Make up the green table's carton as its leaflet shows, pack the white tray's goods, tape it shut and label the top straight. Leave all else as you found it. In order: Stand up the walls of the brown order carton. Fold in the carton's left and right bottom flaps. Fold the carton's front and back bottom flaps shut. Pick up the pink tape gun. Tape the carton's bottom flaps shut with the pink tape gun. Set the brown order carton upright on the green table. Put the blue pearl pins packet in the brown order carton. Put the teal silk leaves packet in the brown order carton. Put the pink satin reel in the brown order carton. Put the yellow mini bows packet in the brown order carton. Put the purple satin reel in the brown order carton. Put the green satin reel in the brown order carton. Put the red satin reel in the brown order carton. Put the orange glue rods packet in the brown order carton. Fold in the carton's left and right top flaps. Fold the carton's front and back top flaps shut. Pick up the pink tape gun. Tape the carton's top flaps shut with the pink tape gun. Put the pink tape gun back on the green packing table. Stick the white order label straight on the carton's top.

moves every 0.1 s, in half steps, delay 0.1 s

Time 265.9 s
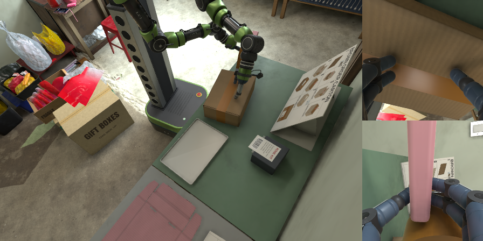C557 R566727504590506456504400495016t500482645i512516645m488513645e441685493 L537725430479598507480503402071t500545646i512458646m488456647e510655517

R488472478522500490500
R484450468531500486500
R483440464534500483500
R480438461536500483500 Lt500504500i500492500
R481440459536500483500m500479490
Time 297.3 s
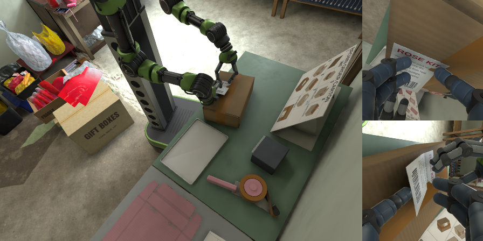C557 R512719425537560571529420552025t500478645i512521647m488521647e422671438 L524724446480576437598517489030t500524645i512477647m488477647e462670548

Rt500500499
hold
R497498495 Lt500507502
hold
Rt500499501
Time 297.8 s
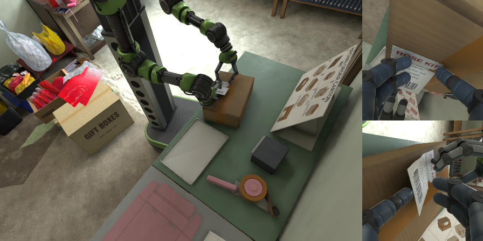C557 R511718424537560571529420552025t500479644i512521647m488521647e422671439 L524724446481576438598516489031t500525645i512477647m488477647e462670548

Lt500506502
hold
R502500501
R502500499 Lt500505502
hold
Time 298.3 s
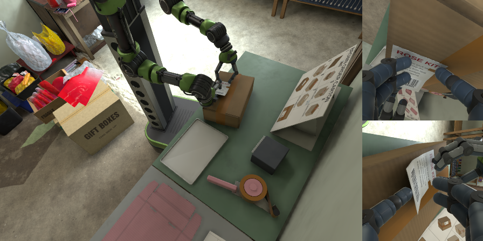C557 R511718424537560571529420552026t500478645i512521647m488521647e422671438 L524724446481576438598516490031t500525646i512477647m488477647e462670548

R502500501
hold
hold
R489498474500498500500 Lt500505501
R477496443500496500500
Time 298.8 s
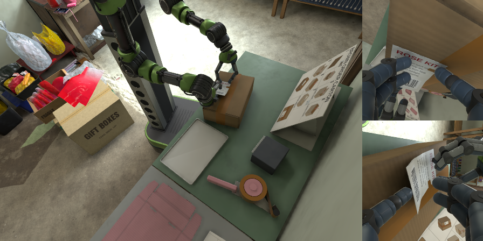C557 R512718424537560571529420552026t500478645i512521647m488521647e423671438 L524724446481576438598516490030t500525646i512477647m488477647e462670548

R464498415500494500500
R457502398
R451510390 Lt500504501
R452518392
R460548414
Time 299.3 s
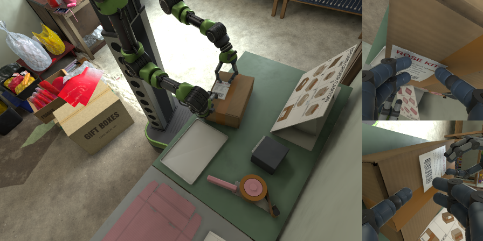C557 R504719405535560572528420553026t500478645i512521647m488521647e429671435 L524724446481576438598516490030t500525646i512477647m488477647e462670548

R473578440
R484600470
R493602490
R502574509 L496508505
R507540519 L495504503
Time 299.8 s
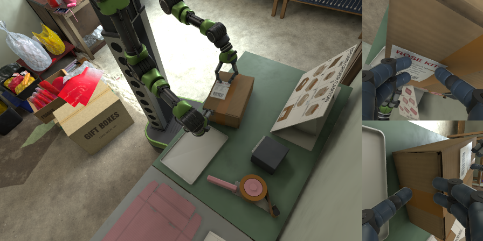C557 R499735396535559573528419553026t500478645i512521647m488521647e433671431 L524724446481576438598516490030t500524646i512477647m488477647e462670548

R507514519 L489504488501498502500
L482504474
L476504460t500503501
L473504455t500502501
L474504453501498502500t500501501
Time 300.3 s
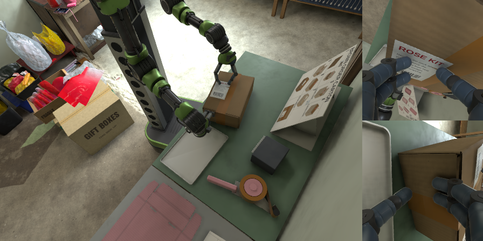C557 R500739398535560572528420553026t500478645i512520646m488521647e432671432 L522724442481576438598517491032t500526646i512477647m488477647e465670547

L474504453t500500501
L474504453
L474506453
L474504453t500500501
Ri500501501 L474504453499498502500t500501500
